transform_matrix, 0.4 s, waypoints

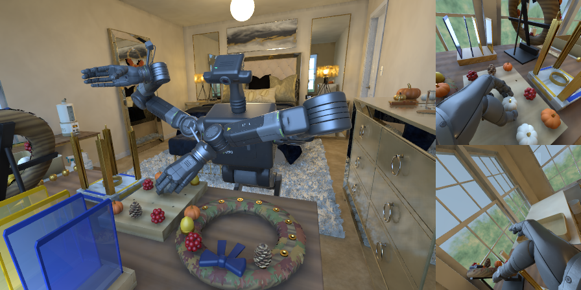R 430 -383 398, 98 2 -18, 5 -99 15, 96, tips 15 -12 123, 21 106 124, 4 106 125, -13 107 122, -28 104 102. L 469 -143 52, -11 -63 -77, -99 17 0, 33, tips 15 -22 125, 24 -68 126, 6 -72 126, -10 -41 66, -21 -39 60. Base. Camera 992 247 357, -89 -36 -27, -36 93 -4
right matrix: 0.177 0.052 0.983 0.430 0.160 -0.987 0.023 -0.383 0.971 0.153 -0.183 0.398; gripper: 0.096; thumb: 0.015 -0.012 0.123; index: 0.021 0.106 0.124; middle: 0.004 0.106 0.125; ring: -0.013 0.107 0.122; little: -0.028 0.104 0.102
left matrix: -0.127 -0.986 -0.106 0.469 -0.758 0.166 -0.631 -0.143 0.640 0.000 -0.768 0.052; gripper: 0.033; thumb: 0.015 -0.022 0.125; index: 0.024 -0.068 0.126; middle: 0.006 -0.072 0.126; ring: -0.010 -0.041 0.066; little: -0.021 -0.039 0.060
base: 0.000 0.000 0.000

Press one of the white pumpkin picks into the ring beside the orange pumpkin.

right matrix: 0.176 0.052 0.983 0.430 0.161 -0.987 0.023 -0.383 0.971 0.154 -0.182 0.397
left gripper: 0.016; thumb: 0.015 -0.030 0.122; index: 0.023 -0.064 0.124; middle: 0.006 -0.067 0.124; ring: -0.010 -0.041 0.063; little: -0.021 -0.039 0.057
